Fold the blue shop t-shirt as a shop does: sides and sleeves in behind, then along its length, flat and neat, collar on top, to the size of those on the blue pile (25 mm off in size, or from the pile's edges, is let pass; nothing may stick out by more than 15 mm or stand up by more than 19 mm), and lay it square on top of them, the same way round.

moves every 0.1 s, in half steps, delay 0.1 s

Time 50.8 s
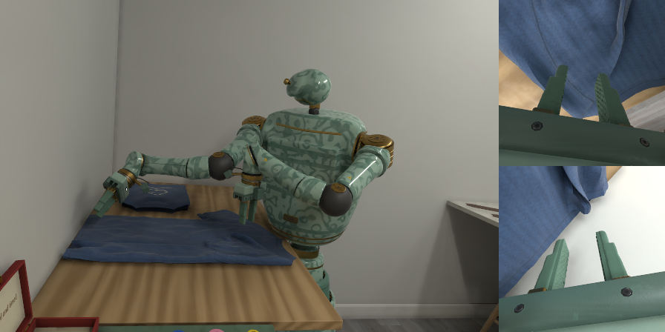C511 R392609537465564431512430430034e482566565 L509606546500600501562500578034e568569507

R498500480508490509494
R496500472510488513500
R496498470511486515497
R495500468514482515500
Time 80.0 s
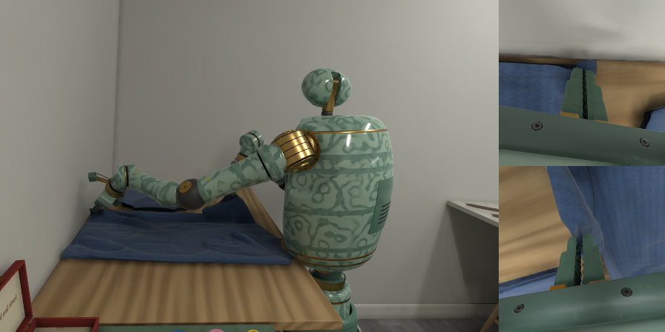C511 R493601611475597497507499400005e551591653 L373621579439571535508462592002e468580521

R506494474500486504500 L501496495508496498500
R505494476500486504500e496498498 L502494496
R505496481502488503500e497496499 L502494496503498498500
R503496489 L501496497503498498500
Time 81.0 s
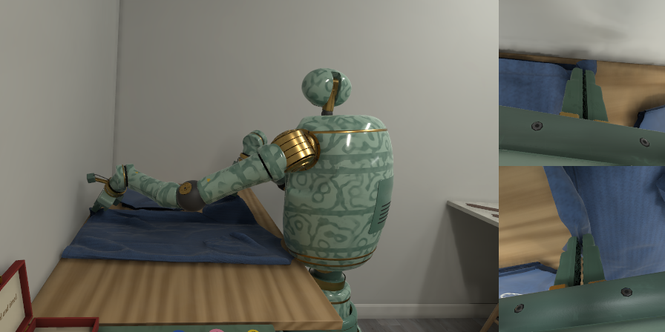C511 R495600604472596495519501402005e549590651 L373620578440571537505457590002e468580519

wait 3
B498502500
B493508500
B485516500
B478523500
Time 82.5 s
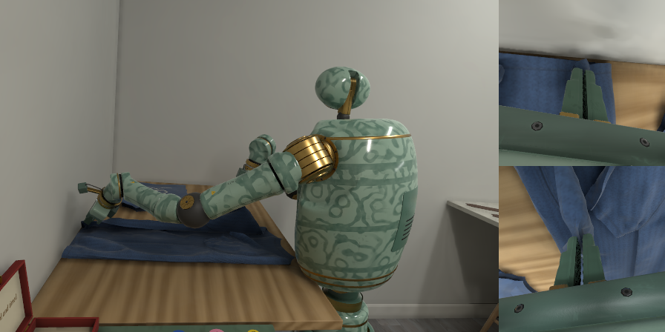C511 R501600573472596495519501402005e556590620 L380619546440571537505456590002e475581488

hold
hold
hold
hold
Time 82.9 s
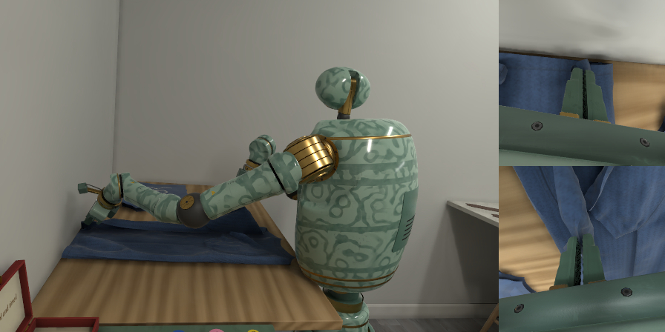C511 R501600573472596495519501402005e556590619 L380620547440571537505457590002e475581488

hold
hold
hold
hold
hold
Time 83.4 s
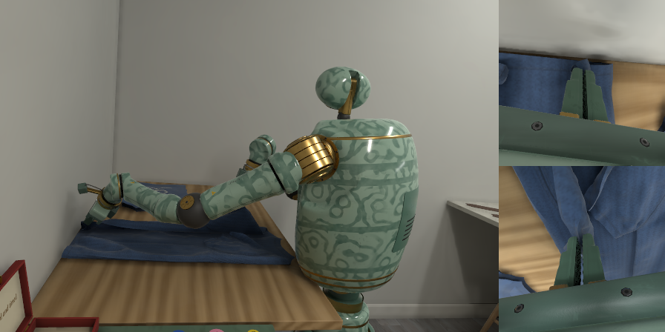C511 R501600573472596495519501402005e556590619 L380620546440571537505457590002e475581487

R503502494502496499500
R504504486502490499500 L501498497503500501500
R503506482503486498500 L501498495504500500500
R505508481502484496500 L501500495
R504510479502482496500 L502500496504500500500
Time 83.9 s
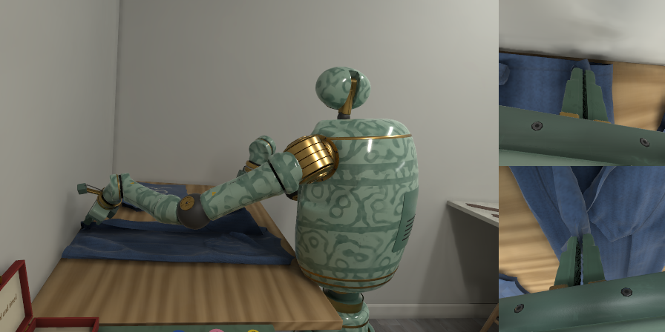C511 R502601571473596495525502403005e555591618 L380619546440570538505455589002e475581487

R505512476504482495500 L502500496504500500500
R506512474505480497500 L501500495504500500500
R506512474505478497500 L501498495504500500500
R507514473504478495500 L501498495504502500500
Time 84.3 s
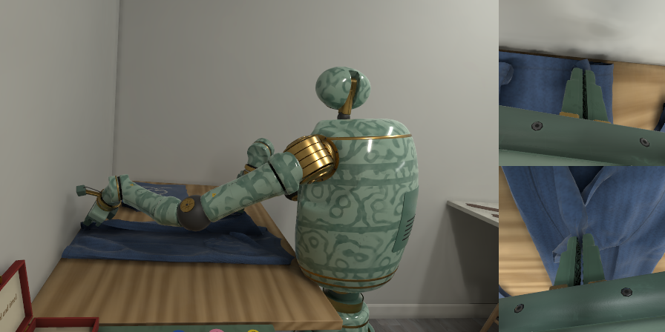C511 R502603567476597495537504407005e554591616 L380620545440569540504453588002e475582485

R506514474504478495500 L501500495506502499500
R506516474504478495500 L500502493506500499500
R507518473504476495500 L503502494504500500500
R508520474504476495500 L503500494504500500500
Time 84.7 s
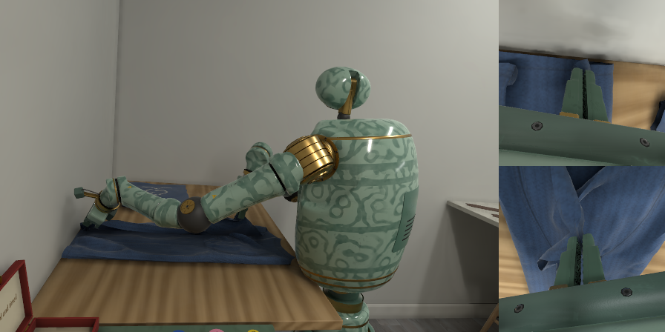C511 R503607560481598494554506416005e552591612 L380620544441568543505449586002e476582483

R507520475505476497500 L501500495506500499500
R505520476505478497500 L501500495506500499500
R505520476504478495500 L501502495504500500500
R506520478504478495500 L501502495505500501500
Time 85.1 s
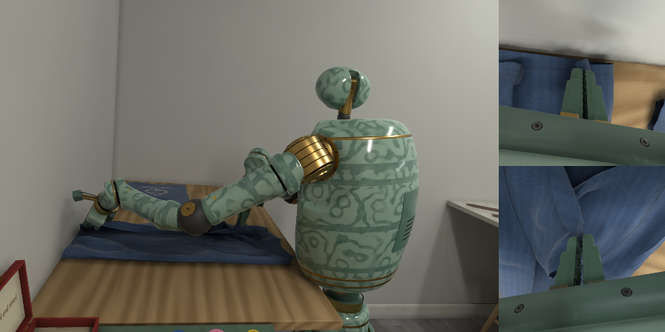C511 R505612555485599495568507427005e552592608 L381621543441567546504446584002e476583482

R505520481504478495500 L502502496505500501500
R503520482502480496500 L502500496504500500500
R506520483502482496500 L501500495504500500500
R505518485503482498500 L501502495504500500500
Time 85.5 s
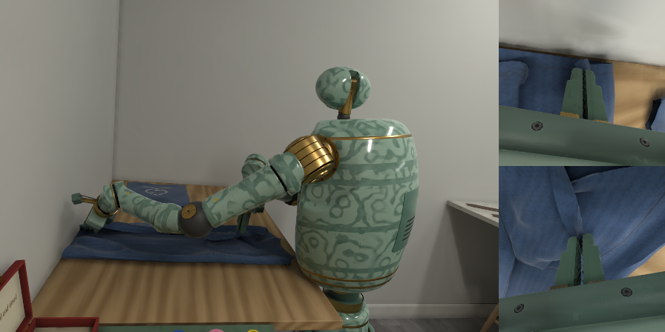C511 R505616550489599496579506439005e551593605 L381621542441565548505443582002e477584480

R504516486503484498500e502508483 L501502497504502500500
R502516487503486498500e503508482 L501500497
R503512489503488498500e503506485 L501500497502500499500
R501506495
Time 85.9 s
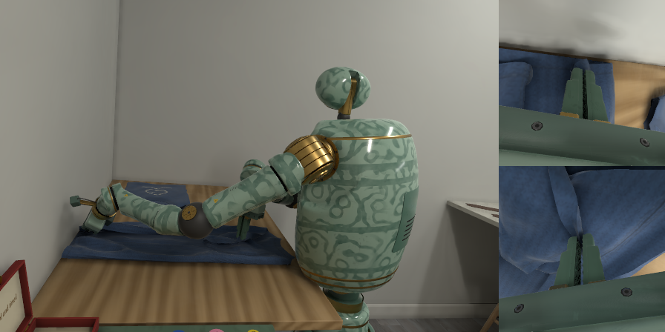C511 R506620547491600498586506449005e552594602 L381622541442564550505441581002e477584479

R502502499500498500500
hold
hold
hold
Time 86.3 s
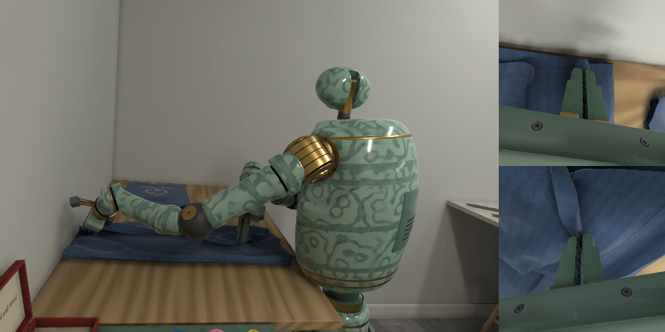C511 R506621547492600498587506452005e552595600 L381622541442564550505441580002e477584479

R502500496 L502498496
R502502492 L503500494
R503502489 L503500489503500501500
R503502489 L503500489
R503502489 L503500489
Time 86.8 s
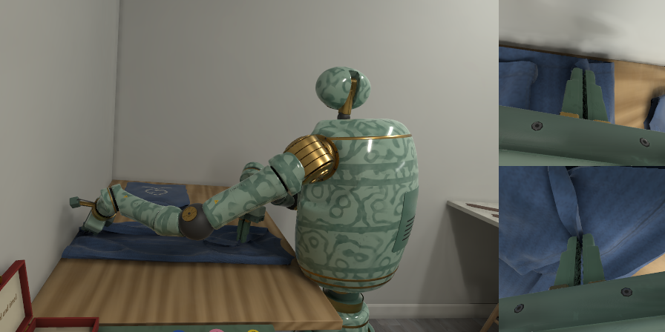C511 R506622545492600498587506452005e552595599 L381622539442563551505440580002e478585478

R504502491 L502500492
hold
L502498499
L502498499
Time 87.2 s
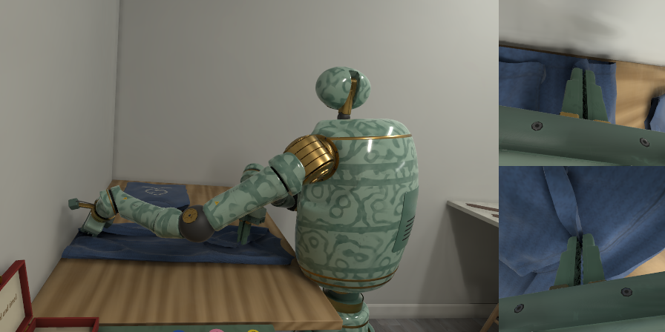C511 R507622544492600498587506452005e552596598 L382622538442563551505440580002e478585476

hold
hold
R500498500502500499509 L500498500500500500512
hold
hold
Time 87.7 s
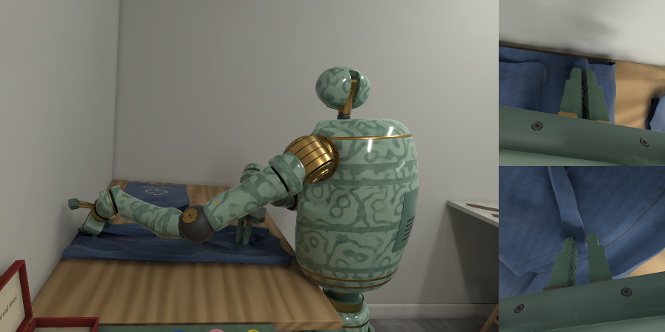C511 R507622544492600499587506452014e552595598 L382622538442563551505440580014e478585476

L503500501
R502500499500500500512 L503498501500500500510
L501498497
R502496499 L501496495
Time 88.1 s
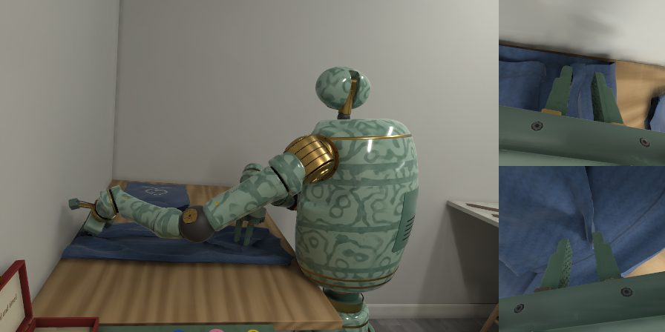C511 R507622544492600499587506452026e552595598 L382622538442563551505440580024e478585476

R502492499 L504494491
R502490499500500500504 L506492490500500500504
R500484500 L508488486
R499476503498500501500 L512486481
